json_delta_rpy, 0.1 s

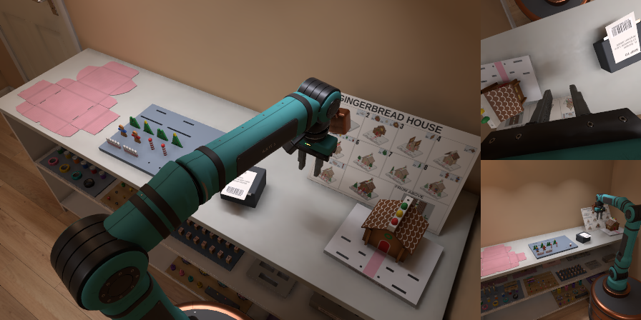R 469 -251 216, 0 -1 -100, 37 93 -1, 35. Camera -227 -277 959, 66 21 -72, 25 -97 -5

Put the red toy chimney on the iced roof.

{"arm": {"position": {"x": 2.8, "y": 28.5, "z": 0.3}, "rotation": {"roll": 0.3, "pitch": 0.3, "yaw": 0.4}, "grip": 0.34}}
